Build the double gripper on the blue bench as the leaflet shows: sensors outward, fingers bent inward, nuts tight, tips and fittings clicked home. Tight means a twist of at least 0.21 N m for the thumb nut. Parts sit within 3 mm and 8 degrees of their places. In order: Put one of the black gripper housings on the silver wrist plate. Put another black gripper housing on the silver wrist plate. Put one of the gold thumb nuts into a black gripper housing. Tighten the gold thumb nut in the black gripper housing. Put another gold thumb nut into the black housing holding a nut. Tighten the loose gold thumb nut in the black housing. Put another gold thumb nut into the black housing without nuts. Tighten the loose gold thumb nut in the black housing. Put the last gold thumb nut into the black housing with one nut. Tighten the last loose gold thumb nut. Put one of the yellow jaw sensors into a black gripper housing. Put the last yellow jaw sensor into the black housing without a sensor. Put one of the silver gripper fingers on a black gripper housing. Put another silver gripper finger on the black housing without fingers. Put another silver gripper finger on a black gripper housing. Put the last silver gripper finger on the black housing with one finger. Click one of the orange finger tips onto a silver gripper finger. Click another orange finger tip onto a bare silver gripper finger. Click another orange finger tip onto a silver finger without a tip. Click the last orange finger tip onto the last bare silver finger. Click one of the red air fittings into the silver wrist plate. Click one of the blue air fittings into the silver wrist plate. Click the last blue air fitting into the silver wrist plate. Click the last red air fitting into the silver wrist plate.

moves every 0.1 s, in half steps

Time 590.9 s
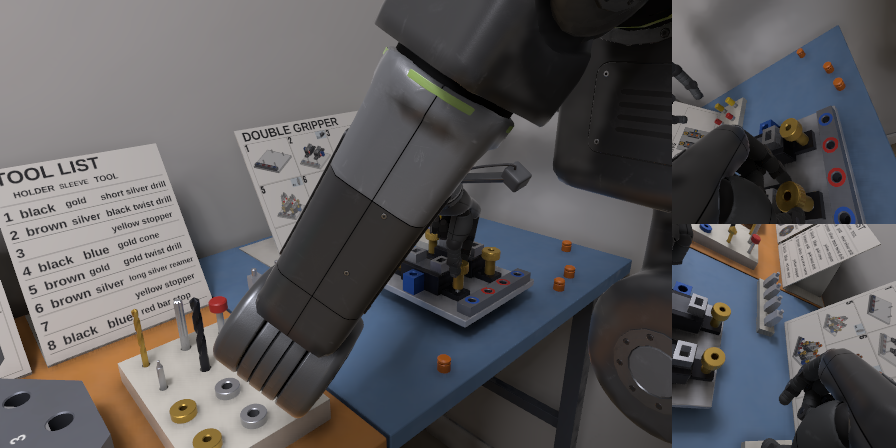C521 R548569479500600500403500477021t515522624i515573625m506544574r490540566l478539560e630533441 L543582418500600502449502414012t516472624i516435626m507455563r490457556l478459551e488558335

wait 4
Lt501482495i502518495
Lt501495499i501504499m500500502r500500501l500500501
Lt500505500i500495500r500501502l500501502
L502498499m500500503r500501503
Lt501504500i499497500l501501502
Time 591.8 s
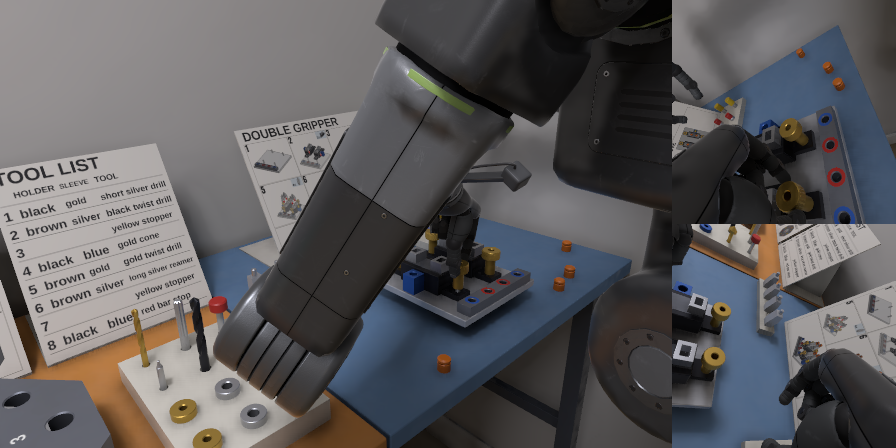C521 R548569479500600500403500477021t515522624i515573625m506544574r490540566l478539560e630533441 L543582418500600502449501414017t515475624i515431626m507455565r490458558l478459553e488558335

Lt502501500m500500502r500500502l501500502
Lm500500502
Lt501497500i500503500r500500501
Lt500490498i501511498m500500502r500500501l500500501
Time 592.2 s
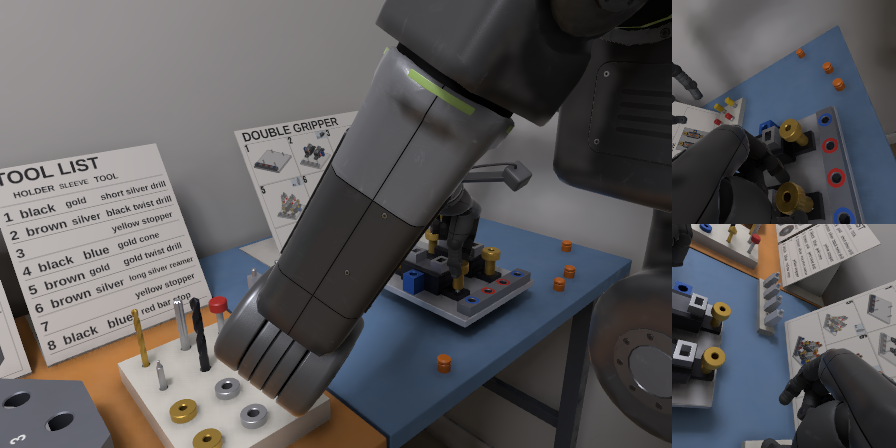C521 R548569479500600500403500477021t515522624i515573625m506544574r490540566l478539560e630533441 L544582418500600502449501414018t517476624i515431626m507455568r490458560l479459554e488558335

Lt500482496i502519496
Lt501479495i503520495
Lt496481495i503519494
Lt496481494i504519493r500500501
